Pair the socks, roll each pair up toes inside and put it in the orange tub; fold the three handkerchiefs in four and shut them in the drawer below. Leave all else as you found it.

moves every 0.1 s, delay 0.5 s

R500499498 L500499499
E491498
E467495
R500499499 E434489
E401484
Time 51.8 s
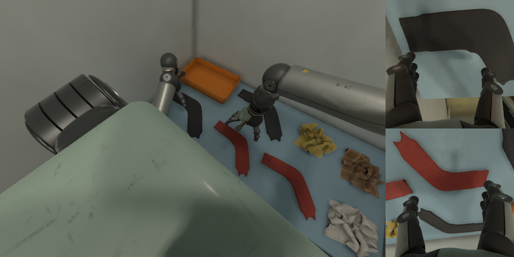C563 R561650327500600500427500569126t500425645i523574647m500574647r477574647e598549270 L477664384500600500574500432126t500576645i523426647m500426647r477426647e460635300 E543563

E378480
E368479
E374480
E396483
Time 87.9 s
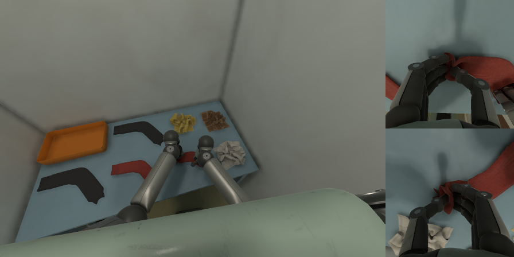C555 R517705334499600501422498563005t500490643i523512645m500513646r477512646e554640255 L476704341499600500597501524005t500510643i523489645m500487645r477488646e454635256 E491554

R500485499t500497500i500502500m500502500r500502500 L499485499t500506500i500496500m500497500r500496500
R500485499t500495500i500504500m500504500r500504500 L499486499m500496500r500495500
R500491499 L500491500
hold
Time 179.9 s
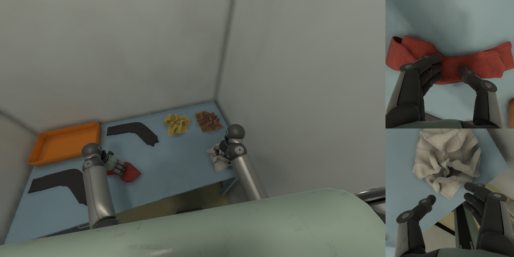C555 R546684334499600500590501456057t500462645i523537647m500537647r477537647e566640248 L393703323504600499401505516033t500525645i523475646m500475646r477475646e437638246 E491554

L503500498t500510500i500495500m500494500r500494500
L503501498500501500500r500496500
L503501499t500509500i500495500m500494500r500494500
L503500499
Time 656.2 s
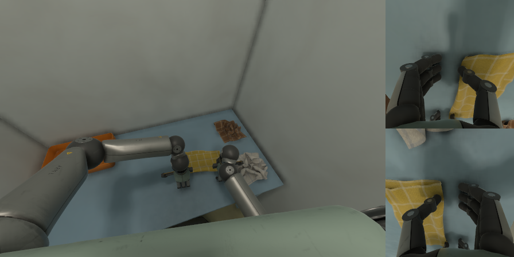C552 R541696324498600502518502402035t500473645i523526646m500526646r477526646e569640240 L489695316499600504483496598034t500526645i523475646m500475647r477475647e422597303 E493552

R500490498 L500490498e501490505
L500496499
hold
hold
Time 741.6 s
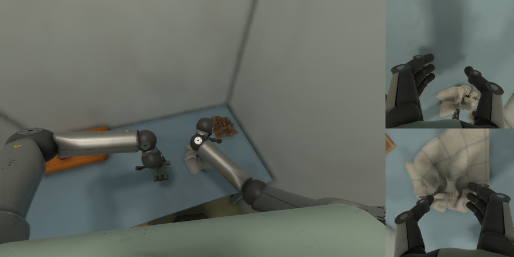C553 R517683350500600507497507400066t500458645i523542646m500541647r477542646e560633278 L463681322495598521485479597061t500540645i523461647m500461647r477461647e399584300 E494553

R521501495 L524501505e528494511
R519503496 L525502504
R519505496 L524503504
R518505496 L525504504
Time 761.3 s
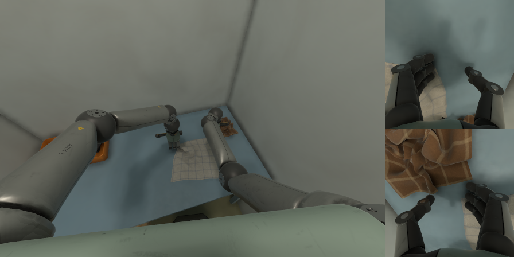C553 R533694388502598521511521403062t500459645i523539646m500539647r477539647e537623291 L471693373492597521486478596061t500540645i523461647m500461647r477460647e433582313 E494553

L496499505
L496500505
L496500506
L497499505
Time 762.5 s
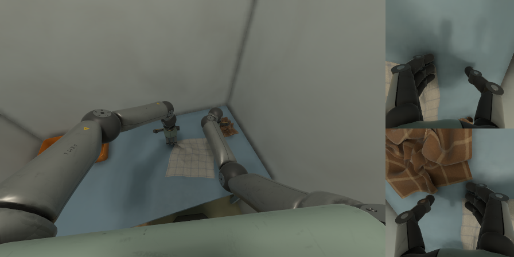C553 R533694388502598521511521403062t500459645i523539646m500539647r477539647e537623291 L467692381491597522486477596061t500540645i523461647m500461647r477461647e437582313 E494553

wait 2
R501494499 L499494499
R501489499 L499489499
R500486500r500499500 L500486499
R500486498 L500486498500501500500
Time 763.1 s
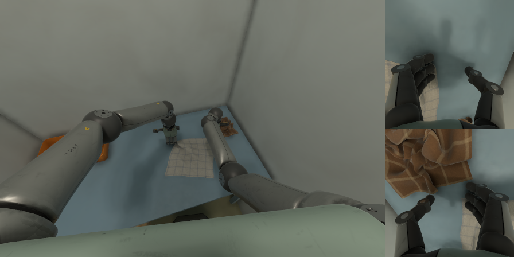C553 R533694388502598521511521403062t500459645i523539646m500539647r477539647e537623291 L466692381491597522486477596061t500540645i523461647m500461647r477461647e437582313 E494553

R499489492499501500500 L501490493499502500500
R498495484497502501500 L503495487498503499500
R498498479496503501500 L504498484496505499500
R498500475496503501500 L504499482495506499500
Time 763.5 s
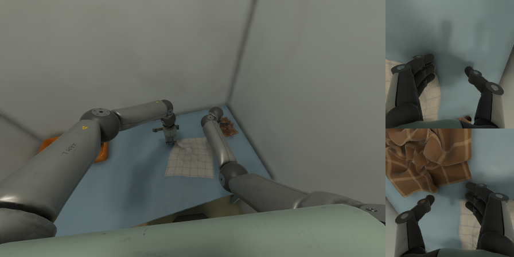C553 R533692388502598521511521403062t500459645i523539646m500539647r477541647e538623290 L466690381491597522486477596061t500540645i523461647m500461647r477461647e436581313 E494553

R497501471495503501500 L505500479495507499500
R497502469494504501500 L506501477495507499500
R496501468494504501500e515508492 L506502476495507499500
R496501467494504501500 L506502476494507499500
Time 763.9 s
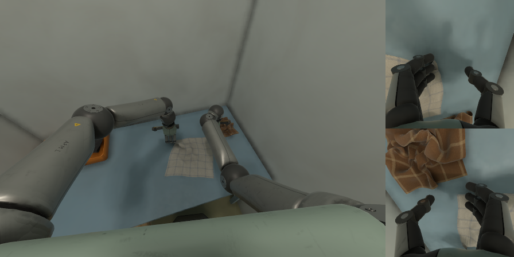C553 R532688385501598520509519402062t500459645i523539646m500539647r477540647e539624289 L467687379492598521489479597061t500540645i523461647m500461647r477461647e432578314 E494553

R496502467494504502500 L506501476494508499500
R497501469494504502500e520507491 L505501477494508499500
R497501471494504501500e520506491 L504501479495507499500
R497501473495503501500e516505493 L505501480495506499500
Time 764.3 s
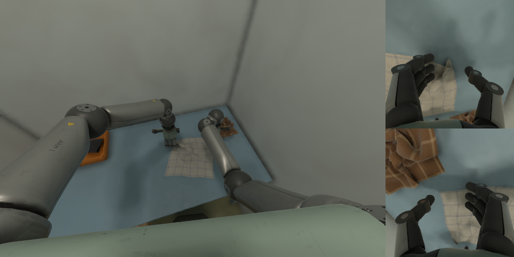C553 R531689373501599512504512401062t500459645i523539646m500539647r477540647e543628285 L469687370495599514498486599061t500540645i523461647m500461647r477461647e429578314 E494553

R497501477496502502500e511504493 L504501483496505499500
R498500482496502501500e507504493 L503501487497504499500
R499499490 L502500492
hold
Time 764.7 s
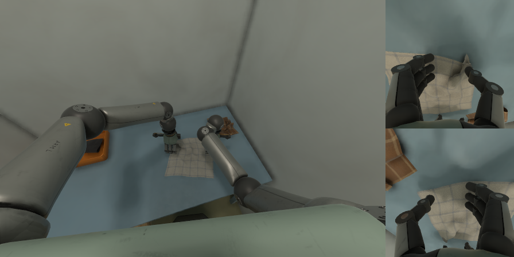C553 R529689359499600504497504400062t500459645i523539646m500539647r477540647e552632280 L472688360498600506510495599061t500540645i523461647m500461647r477461647e427578313 E494553

R500499499
hold
L500499499
hold
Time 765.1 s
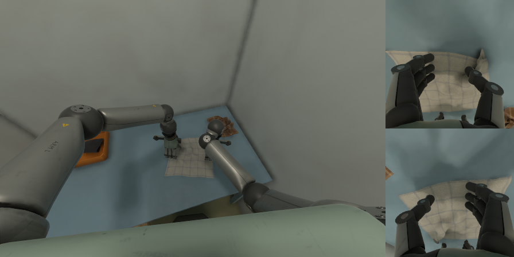C553 R528690349498600497493497400062t500459645i523539646m500539647r477540647e559634276 L473689353500600500517500598061t500540645i523461647m500461647r477461647e425578313 E494553

R500500499 L500500499
R500503500500499501500 L500503499499500500500
R500505500500498501500 L500505498
R500505499500498500500 L500505498
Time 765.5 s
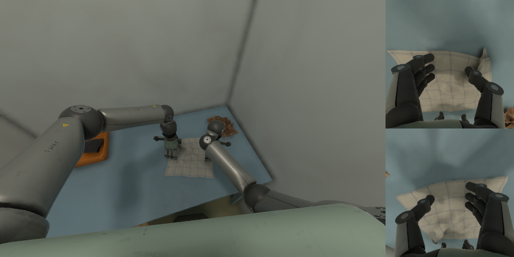C553 R528690348498600497493497400062t500459645i523539646m500539647r477540647e560634276 L474689352500600499518501598061t500540645i523461647m500461647r477461647e425578313 E494553

R501505499500498500500 L500505499
R500505500500497500500 L500505499
R500505500 L500506498499500500500
R500504499500498500500 L500506498
R500503499 L501503499
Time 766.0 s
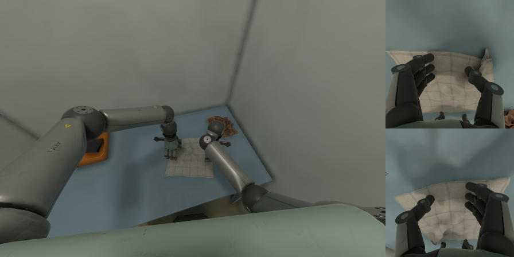C553 R528692349497600496495496400062t500459645i523539646m500539647r477540647e558635275 L474691352500600498518502598061t500540645i523461647m500461647r477461647e426579313 E494553

L501500499
hold
R501499499
hold
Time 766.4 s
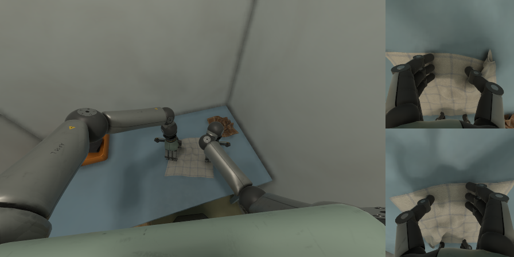C553 R528694349498600496498496400062t500459645i523539646m500539647r477540647e555635274 L474694352500600497518503598061t500540645i523461647m500461647r477461647e428580313 E494553

R500500499501499500500 L500500499
R500502499 L500502499
R501503499 L500503499
R501503499500500499500 L500503499501499500500
L500503499
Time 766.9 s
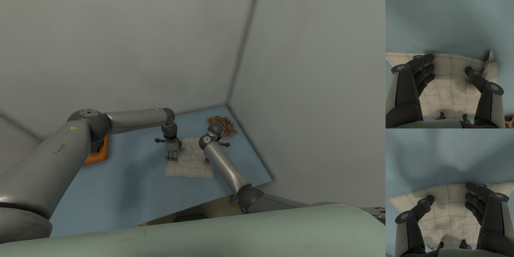C553 R528695349497600496499496400062t500459645i523539646m500539647r477540647e554635274 L474694352500600497518503598061t500540645i523461647m500461647r477461647e428581313 E494553

Lt500501500
Rt500503500i500498500m500498500r500497500 Lt500499500i500501500m500501500
Rt500505500 Lt500494500i500503500m500503500r500503500
Rt500510499i500495500m500495499r500495499 Lt500490498i500506499m500506499r500506499
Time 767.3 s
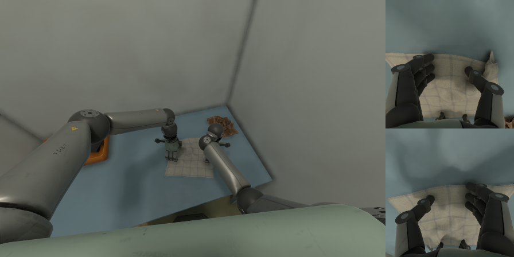C553 R528696349497600497500497400062t500459645i523539646m500539647r477540647e553635273 L474695353500600498518502598061t500540645i523461647m500461647r477461647e429582313 E494553

Rt500514498i500493500m500493499r500494499 Lt500487498i500507499m500507499r500507499
Rt500513498i500492499m500493499r500494499 Lt500487498i500507499m500507499r500507499
Rt500510499i500492500m500494500r500494500 Lt500492500i500505500m500506500r500505500
Rt500508499i500492500m500494500r500494500 Lt500495500i500505500m500505500r500505500
Rt500504500 Lm500504500
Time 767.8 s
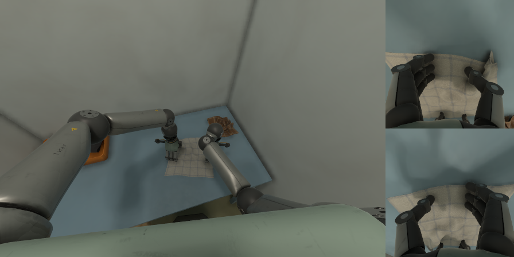C553 R528696350498600498500498400061t500460645i523539646m500538647r477538647e553635273 L474695353500600499517501599060t500539645i523462647m500462647r477462647e428582313 E494553

Ri500495500m500496500r500496500 L500502498t500500501
Rt500500501 L500502498499500500500t500503501i500500501m500500501r500500501
Lt500503502i500499501r500499501
Rt500499501 Lt500505502i500500501m500500501r500500501
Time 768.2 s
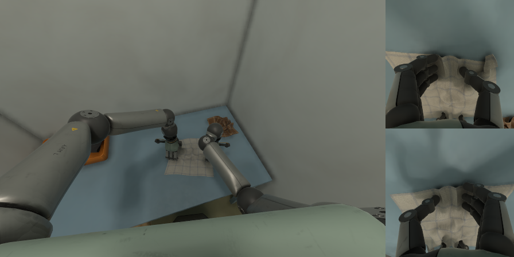C553 R528696349498600497500497400042t500472643i523533646m500531646r477532646e553635274 L474696353500600498517502599040t500527643i523469646m500469646r477469646e429582313 E494553

R501502499t500502500i500496500m500497500r500498500 Lt500502501i500502500m500502500r500503500
R501502499499500500500t500506499i500494500m500495500r500495500 Lt500499501i500501500r500502500
Rt500508499 L500503499499500501500t500494499i500503499m500504499r500504499
Rt500508498i500495499m500495499r500495499 Lt500490498i500506499m500506499r500506499
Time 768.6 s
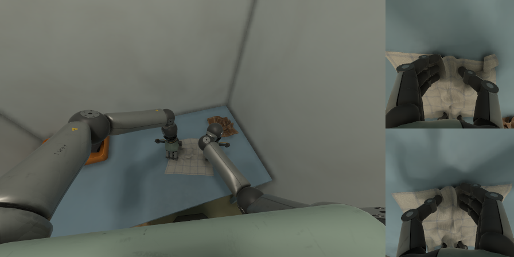C553 R528696349498600497500497400033t500476643i523528646m500527646r477527646e553635274 L474696353500600498517502599036t500526643i523472646m500472646r477472646e429582313 E494553

Rt500507499i500495500m500495499r500495499 Lt500490498i500506499m500506499
Rt500505499i500495500r500495499 L499502497498500500500t500492498i500505499m500505499r500505499
Rt500504499i500496500m500496500 L499501498t500494498i500505499m500505499r500505499
R500502499499500500500t500504500i500496500m500496500r500496500 Lt500495499m500505499r500505499
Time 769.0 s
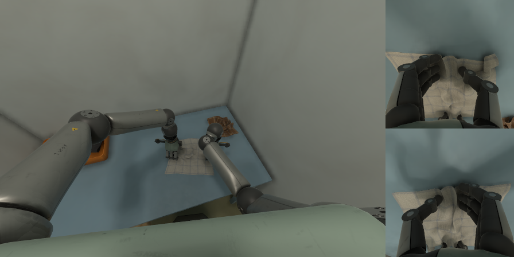C553 R528696350498600497500497400029t500477643i523524645m500524646r477525646e553635274 L474695353500600498517502599035t500526644i523473646m500473647r477473647e429582313 E494553

L500501499i500504500m500504500
Rt500503500i500497500m500497500r500497500 L500502499t500497500i500503500m500503500r500503500
Rt500503500i500497501m500497500r500497500 L500502499499500500500t500497500i500503500m500503500r500503500
Rt500503500i500497501m500497500r500497500 Lt500497500i500503500r500503500
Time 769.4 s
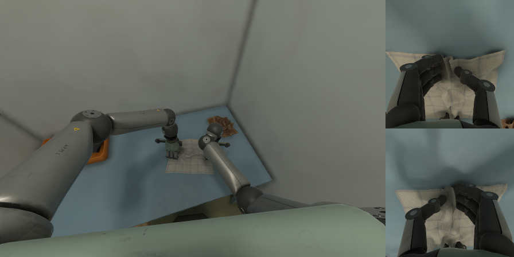C553 R528697349498600496500496400016t500485642i523519645m500519645r477519645e553635274 L474696353499600497517503598020t500517642i523478645m500479645r477478646e430582313 E494553

R501502499499500500500t500503499i500497500m500497500 Lt500497500i500503500m500503500r500503500
Rt500503499i500497500m500497500r500497500 Lt500497500i500503500
Rt500503499i500497500m500497500 Lm500503500r500503500
R501502500499500500500 L500502500499500500500t500497499i500503500
